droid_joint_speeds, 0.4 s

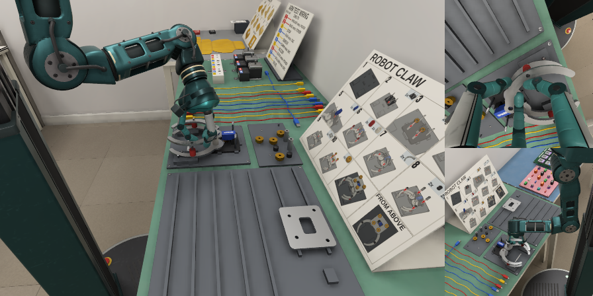R joints -6 -16 111 -43 -98 -91, 280 -59 62, -2 -4 -100, -2 100 -4, 22, tips 0 -23 152, 15 9 150, -15 9 150. Torso joints 811. Base. Camera 17 -581 446, 43 69 -58, 84 -54 -2

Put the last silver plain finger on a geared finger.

[0.00, 0.00, -0.07, 0.01, 0.05, 0.05, 0.95, 0.000, 0.000, 0.000, 0.000, 0.000, 0.000, 0.000, 0.000, 0.000, 0.000, 0.000, 0.000, 0.000]
